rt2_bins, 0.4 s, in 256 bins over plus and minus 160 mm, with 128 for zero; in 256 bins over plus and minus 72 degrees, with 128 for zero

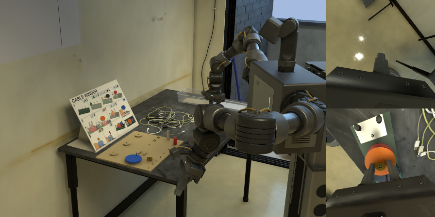R 141 -708 97, 0 1 -100, 66 -75 0, 35. L 507 291 202, 42 0 -91, 0 -100 0, 0. Base. Camera 699 1454 925, -11 -93 -34, -99 12 0

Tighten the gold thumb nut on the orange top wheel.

0 128 128 128 128 128 129 255 128 128 128 128 128 128 255 128 128 128
